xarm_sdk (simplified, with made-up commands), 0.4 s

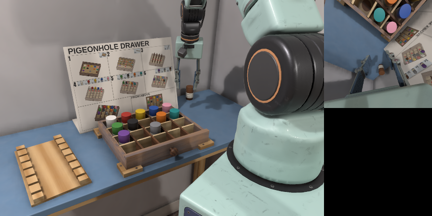R 484 -407 135, 11 -16 -98, 83 55 0, 52. Camera -44 377 489, 57 -69 -44, -76 -65 2
arm.set_servo_cartesian([483.7, -407.0, 135.3, 179.8, 10.9, 123.5])
arm.set_gripper_position(320)

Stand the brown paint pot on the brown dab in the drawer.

arm.set_servo_cartesian([520.3, -508.4, 134.0, 179.8, 16.9, 123.6])
